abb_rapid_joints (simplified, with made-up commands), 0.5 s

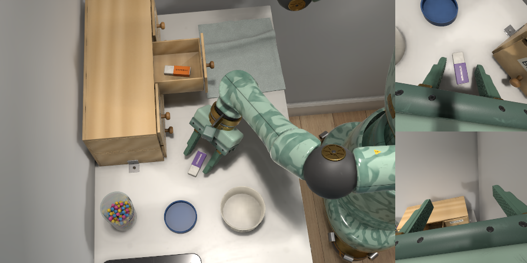R joints 69 1 5 131 56 -146 -129, 553 -284 421, 97 -8 -22, -7 -100 6, 110. L joints 103 5 -117 75 -147 97 90, 628 93 29, 48 40 -78, 64 -76 1, 53. Torso joints 258. Camera 617 507 1119, 1 -41 -91, -100 8 -4
T_ROB_R: MoveAbsJ [69.5,0.9,5.1,131.3,56.4,-146.1,-129.3], v10, fine, tool0;
T_ROB_R: g_MoveTo 110.0;
T_ROB_L: MoveAbsJ [102.6,5.0,-116.7,75.2,-147.3,96.6,90.3], v10, fine, tool0;
T_ROB_L: g_MoveTo 53.1;
Set_torso [258.2];

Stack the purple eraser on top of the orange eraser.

T_ROB_R: MoveAbsJ [69.5,0.9,5.1,131.3,56.4,-146.0,-129.3], v10, fine, tool0;
T_ROB_L: MoveAbsJ [101.3,4.8,-117.0,74.0,-147.8,95.7,90.6], v30, fine, tool0;
